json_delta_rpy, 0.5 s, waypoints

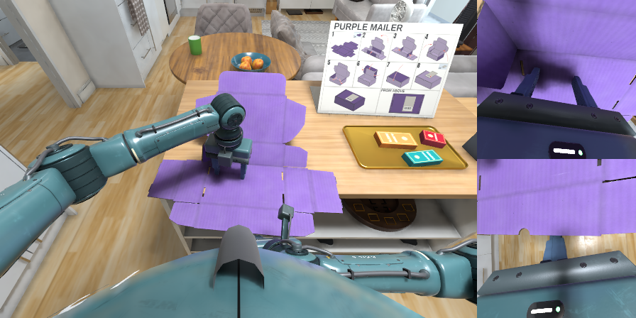R 311 -48 833, 56 20 -81, 13 -98 -15, 0. L 490 25 875, 0 0 -100, -23 -97 0, 65. Base. Head 0 49. Camera 105 0 1367, 66 0 -75, 0 -100 0

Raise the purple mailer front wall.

{"right": {"position": {"x": 10.0, "y": -5.0, "z": 35.0}, "rotation": {"roll": -0.2, "pitch": -0.3, "yaw": 0.4}}, "left": {"position": {"x": 0.0, "y": -0.2, "z": -9.7}, "rotation": {"roll": 0.8, "pitch": 0.0, "yaw": 0.2}}, "base": {"forward": 0.2, "left": 0.0, "turn_left": 0.0}, "head": {"pan": 0.1, "tilt": 0.0}}
